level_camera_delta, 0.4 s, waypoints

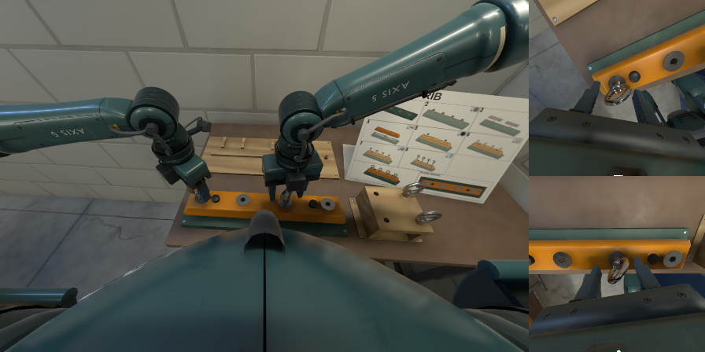R 53 364 230, 0 100 -1, 99 0 16, 58. L -166 364 244, 0 100 0, 76 0 -65, 58. Base. Head 0 52. Camera 1338, 0 79 62, 100 0 0

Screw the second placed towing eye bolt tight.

R500500500500395500501 L500499500499395500500 B500500500 E501500
